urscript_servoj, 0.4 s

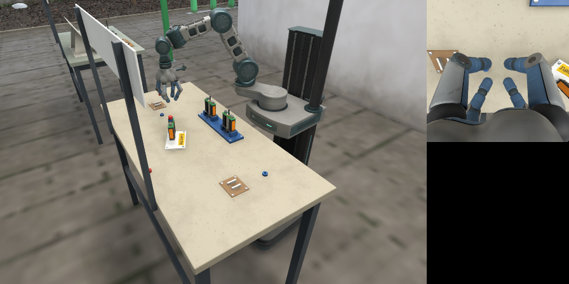R joints 71 -44 21 95 -1 65 -66, 467 -337 115, -1 1 -100, 78 63 0, 39, tips 0 -29 158, 29 0 158, 0 29 158, -29 0 158. Torso joints 575. Base. Camera 1042 828 732, -48 -66 -58, -80 60 -2
servoj([1.2416, -0.7625, 0.3633, 1.6613, -0.0155, 1.1312, -1.1463])
rq_move(193)
set_thumb([0.000, -0.029, 0.158])
set_index([0.029, 0.000, 0.158])
set_middle([0.000, 0.029, 0.158])
set_ring([-0.029, 0.000, 0.158])
set_torso([0.575])
set_base([0.000, 0.000, 0.0000])

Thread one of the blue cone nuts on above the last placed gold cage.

servoj([1.1837, -0.6495, 0.5843, 1.4708, -0.0036, 1.0877, -1.2112])
rq_move(194)
set_index([0.029, 0.000, 0.157])
set_middle([0.000, 0.028, 0.158])
set_ring([-0.029, 0.000, 0.157])
set_base([0.000, 0.000, -0.0001])
